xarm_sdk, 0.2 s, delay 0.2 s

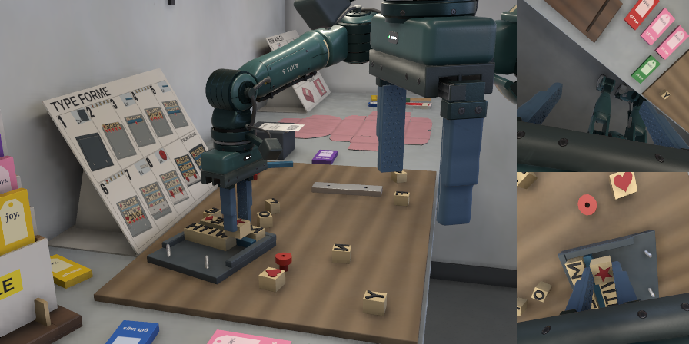R 533 -171 79, 0 0 -100, 54 84 0, 27. L 353 269 289, 0 0 -100, 18 -98 0, 110. Base. Camera 454 699 430, 5 -95 -30, -100 -4 -3
right.set_servo_cartesian([532.9, -170.8, 79.0, 179.9, -0.1, 147.1])
right.set_gripper_position(207)
left.set_servo_cartesian([353.0, 269.4, 288.5, 179.8, 0.0, 10.3])
left.set_gripper_position(850)
base.move(0.0, 0.0, 0.0)

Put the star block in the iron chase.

right.set_servo_cartesian([532.6, -170.3, 74.8, 180.0, 0.2, 147.2])
right.set_gripper_position(137)
left.set_servo_cartesian([352.9, 269.8, 288.7, 179.8, 0.0, 10.3])
base.move(-0.1, 0.0, 0.0)
